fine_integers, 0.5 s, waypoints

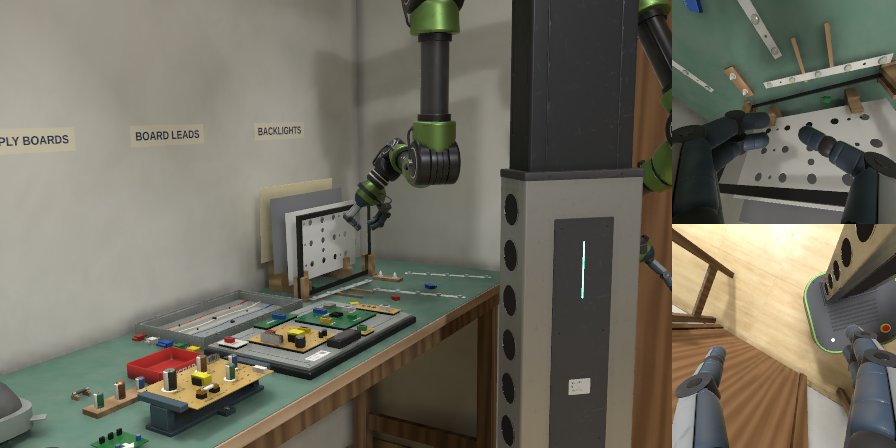R 50 -292 835, -36 -9 -93, 17 97 -16, 126, tips 0 -75 146, 12 74 147, -12 74 147. L 491 294 962, 42 7 -91, -32 94 -7, 27, tips 0 23 129, 12 -22 130, -12 -22 130. Base. Camera -1396 683 1267, 98 -16 -15, -16 -99 -2
4995,-29179,83484,-2811,-27631,1826,12610,0,-7487,14558,1152,7368,14672,-1151,7368,14672,49064,29382,96249,-4672,26619,14,2744,0,2285,12925,1152,-2169,13041,-1151,-2169,13041,0,0,0

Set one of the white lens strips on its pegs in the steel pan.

5016,-29191,76429,-2812,-27626,1827,12610,0,-7483,14560,1152,7361,14675,-1151,7361,14675,49248,29610,88738,-3487,27113,22,2769,0,2294,12991,1152,-2197,13053,-1151,-2197,13053,1,0,-1
